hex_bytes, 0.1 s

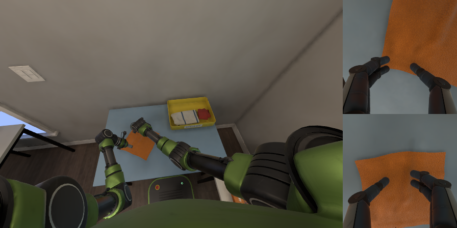R -244 879 413, 11 98 16, 93 -5 -37, 44, tips 0 -31 146, 12 30 147, -12 30 147. L -352 879 291, -7 98 17, 97 11 -23, 43, tips 0 31 146, 12 -30 147, -12 -30 147. Base. Head -8 56. Camera 1712, 0 83 56, 100 0 0

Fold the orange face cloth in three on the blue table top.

8207A880E808816805A4E8008008008008008008008008007FE8247FB7EA80A7EAA7A800800800800800800800800800800800800800800
